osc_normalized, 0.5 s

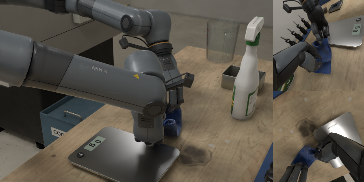R 547 -330 50, 33 78 -53, -20 -49 -85, 2, tips 17 38 123, 24 57 124, 6 57 124, -14 43 57. L 584 -246 55, -1 6 -100, -13 99 6, 0, tips 17 -41 121, 25 -58 123, 6 -57 124, -13 -55 121. Camera 323 -1056 536, 21 87 -45, 97 -24 -1

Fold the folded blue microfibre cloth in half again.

[0.001, 0.001, 0.000, 0.000, 0.000, 0.000, 1.00, 0.000, 0.000, 0.000, 0.000, 0.000, 0.000, 0.000, 0.000, 0.000, 0.000, 0.000, 0.000, 0.002, 0.057, -0.143, 0.001, 0.000, 0.017, 0.99, 0.000, 0.000, 0.000, -0.001, 0.007, -0.005, 0.000, 0.000, 0.000, 0.000, 0.000, 0.000]
